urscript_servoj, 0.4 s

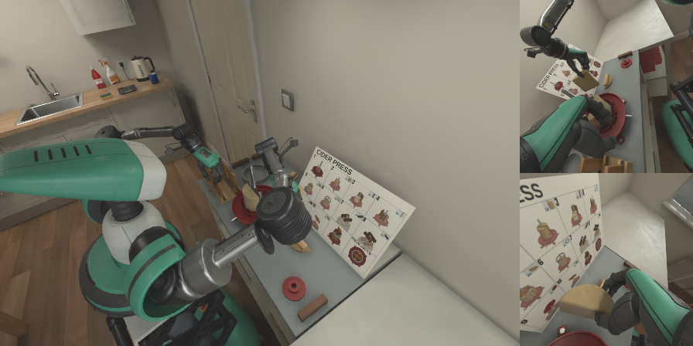R joints 129 32 -115 96 -80 103 -20, 508 -167 186, 13 15 -98, -19 -96 -18, 34, tips 15 22 124, 25 73 125, 7 68 124, -10 42 56, -22 41 51. L joints 134 71 -109 130 120 -59 -15, 366 124 214, -6 -1 -100, -33 94 1, 24, tips 15 -27 124, 24 -66 126, 6 -66 125, -10 -40 66, -21 -39 60. Torso joints 220. Base. Camera 59 -579 831, 48 60 -64, 72 -69 -11
servoj([2.2494, 0.5515, -2.0033, 1.6785, -1.3887, 1.8058, -0.3480]) # right
rq_move(165) # right
set_thumb([0.015, 0.022, 0.124]) # right
set_index([0.025, 0.073, 0.125]) # right
set_middle([0.007, 0.068, 0.124]) # right
set_ring([-0.010, 0.042, 0.056]) # right
set_little([-0.022, 0.041, 0.051]) # right
servoj([2.3353, 1.2457, -1.9063, 2.2677, 2.0913, -1.0374, -0.2627]) # left
rq_move(192) # left
set_thumb([0.015, -0.027, 0.124]) # left
set_index([0.024, -0.066, 0.126]) # left
set_middle([0.006, -0.066, 0.125]) # left
set_ring([-0.010, -0.040, 0.066]) # left
set_little([-0.021, -0.039, 0.060]) # left
set_torso([0.220])
set_base([0.000, 0.000, 0.0000])

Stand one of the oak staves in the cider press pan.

servoj([2.2202, 0.4475, -1.9323, 1.6665, -1.5019, 1.6357, -0.8185]) # right
rq_move(205) # right
set_thumb([0.018, 0.048, 0.116]) # right
set_index([0.023, 0.056, 0.121]) # right
set_middle([0.006, 0.057, 0.121]) # right
set_ring([-0.011, 0.043, 0.056]) # right
set_little([-0.021, 0.041, 0.051]) # right
servoj([2.3563, 1.2935, -2.0042, 2.2545, 1.6102, -1.0060, 0.3634]) # left
set_index([0.024, -0.066, 0.125]) # left
set_ring([-0.010, -0.041, 0.066]) # left
set_base([0.000, 0.000, -0.0001])
